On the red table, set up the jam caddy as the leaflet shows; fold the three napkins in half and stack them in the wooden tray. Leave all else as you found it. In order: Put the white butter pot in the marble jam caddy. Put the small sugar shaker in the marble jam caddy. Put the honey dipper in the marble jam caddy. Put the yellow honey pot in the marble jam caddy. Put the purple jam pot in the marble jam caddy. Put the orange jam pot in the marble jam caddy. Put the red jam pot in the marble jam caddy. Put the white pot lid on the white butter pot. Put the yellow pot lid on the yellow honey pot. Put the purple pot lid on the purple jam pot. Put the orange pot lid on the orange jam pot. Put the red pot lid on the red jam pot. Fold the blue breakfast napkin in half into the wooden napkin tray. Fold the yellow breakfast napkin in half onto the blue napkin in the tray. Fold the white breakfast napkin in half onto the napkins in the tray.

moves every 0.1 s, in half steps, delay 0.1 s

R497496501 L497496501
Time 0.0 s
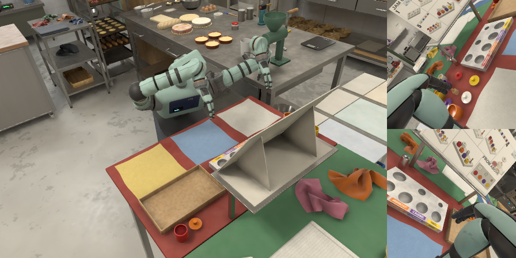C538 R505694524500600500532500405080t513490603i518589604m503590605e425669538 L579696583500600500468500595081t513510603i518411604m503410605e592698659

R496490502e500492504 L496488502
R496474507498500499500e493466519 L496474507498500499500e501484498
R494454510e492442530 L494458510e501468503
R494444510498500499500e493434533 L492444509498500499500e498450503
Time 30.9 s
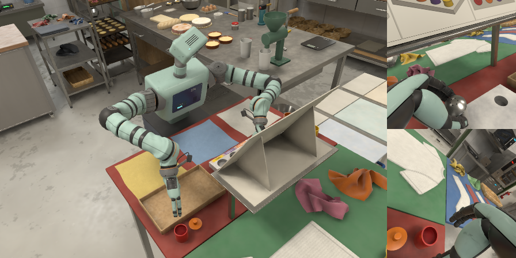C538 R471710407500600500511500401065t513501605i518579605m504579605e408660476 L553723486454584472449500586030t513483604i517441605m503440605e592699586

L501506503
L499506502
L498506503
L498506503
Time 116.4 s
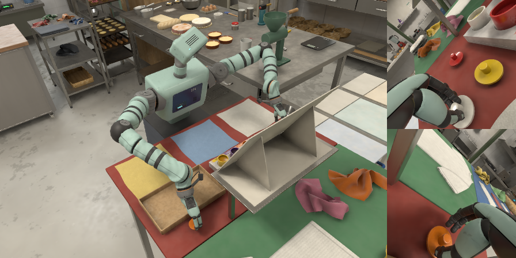C538 R485740410500600500531500405034t513516604i520563605m505563605e417673471 L598741551500600500448500586010t513472605i521452606m506449605e590676643

L499482502t501493498
L498468499
L498452496m499503499
L494444490
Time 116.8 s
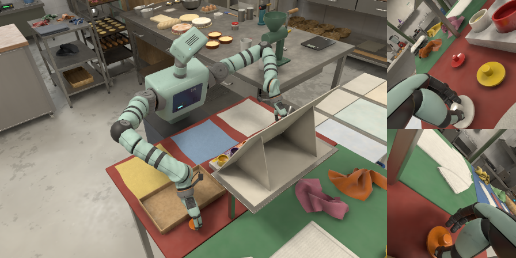C538 R485740410500600500531500405034t513516604i520563605m505563605e417673471 L598737551500600500448500586010t513472605i521452606m506449605e589674644

L484448468499504502500
L475458444499506502500
L472468433500506500500t501492498
L471472430500508500500m500503498
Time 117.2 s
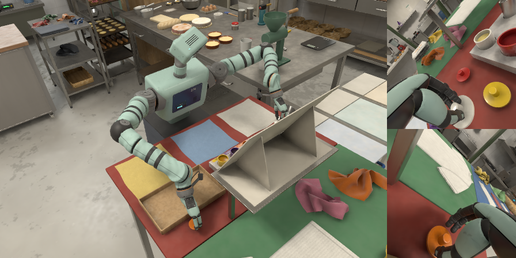C538 R485740410500600500531500405034t513516604i520563605m505563605e417673471 L594727542499600500451500587010t513472605i521452606m505449605e594679634

L468474431498508499500
L467478433498506499500
L466482432498506499500
L464486431498508499500i499505499
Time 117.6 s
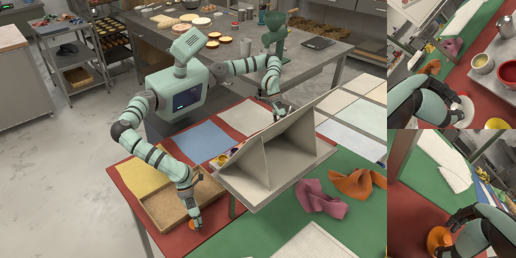C538 R485740410500600500531500405034t513516604i520563605m505563605e417673471 L587722526499600500456499590010t513472605i521452606m505449605e597685617

L464490431500508500500t501492497i499505498
L463492432500508500500
L465496440498508499500
L471498451498506499500
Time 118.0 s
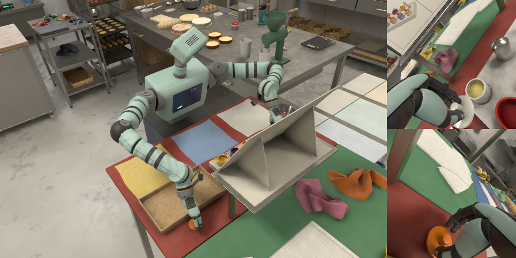C538 R485740410500600500531500405034t513516604i520563605m505563605e417673471 L579721510499600501461499592009t513472604i521452605m505449605e596688599

L479502465498504499500
L485508478
L493510489497502501500
L497510498
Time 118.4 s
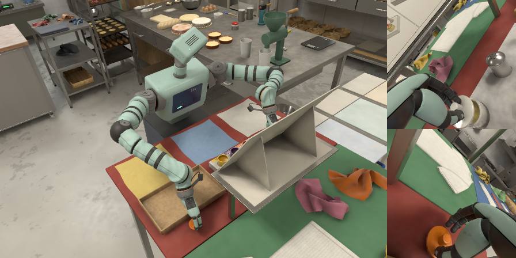C538 R485740410500600500531500405034t513516604i520563605m505563605e417673471 L575723503500600500464499593009t513472604i521452605m505449605e595690593

L499506502
hold
hold
hold
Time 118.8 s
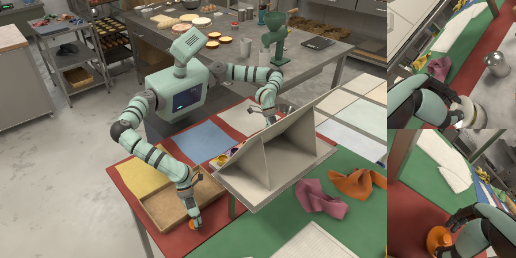C538 R485740410500600500531500405034t513516604i520563605m505563605e417673471 L575724502499600500464500593009t513472604i521452605m505449605e595691593

hold
hold
L500496504
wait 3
L499498502
L496502502501500498500
